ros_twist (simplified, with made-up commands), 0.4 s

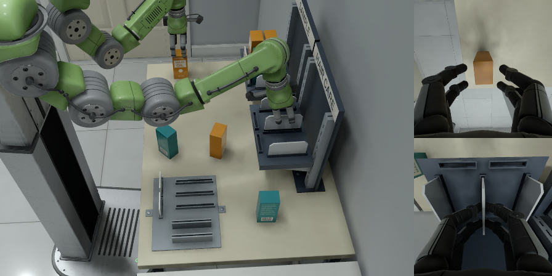R 662 15 209, 26 4 -96, -14 99 0, 0, tips 18 -5 146, 18 8 146, -18 7 146, -18 -6 146. L 302 405 135, 0 0 -100, 7 -100 0, 57, tips 18 37 147, 18 -37 146, -18 -37 146, -18 36 147. Base. Camera 501 -847 1158, -5 63 -78, 100 7 -1

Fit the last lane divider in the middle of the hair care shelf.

right_twist: {linear: {x: -0.007, y: -0.001, z: -0.030}, angular: {x: 0.01, y: 0.00, z: 0.01}}
right_gripper: {position: 0.000}
right_thumb: {thumb_x: 0.000, thumb_y: -0.001, thumb_z: 0.003}
right_index: {index_x: 0.000, index_y: 0.000, index_z: 0.000}
right_middle: {middle_x: 0.000, middle_y: 0.000, middle_z: 0.000}
right_ring: {ring_x: 0.000, ring_y: 0.000, ring_z: 0.000}
left_twist: {linear: {x: 0.001, y: 0.000, z: 0.000}, angular: {x: 0.00, y: 0.00, z: 0.00}}
left_gripper: {position: 0.058}
left_thumb: {thumb_x: 0.000, thumb_y: 0.000, thumb_z: 0.000}
left_index: {index_x: 0.000, index_y: 0.000, index_z: 0.000}
left_middle: {middle_x: 0.000, middle_y: 0.000, middle_z: 0.000}
left_ring: {ring_x: 0.000, ring_y: 0.000, ring_z: 0.000}
cmd_vel: {linear: {x: 0.000, y: 0.000}, angular: {z: 0.000}}
